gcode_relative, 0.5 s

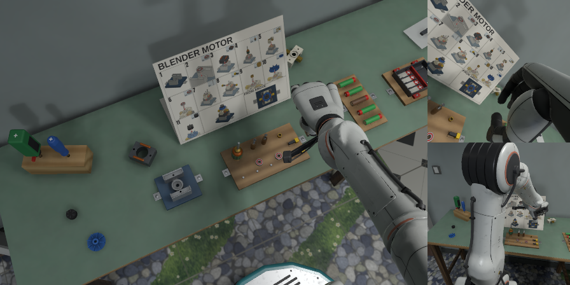R 591 -256 1016, 15 -26 -95, 95 -23 21, 10, tips 25 44 155, 25 89 156, 9 62 105, -14 57 94, -31 55 85. Base. Camera 299 199 1928, 34 -20 -92, -49 -87 0

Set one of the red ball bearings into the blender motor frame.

G91 G1 X-0.1 Y-3.8 Z-36.6 A6.9 B-0.4 C4.8 S10.5
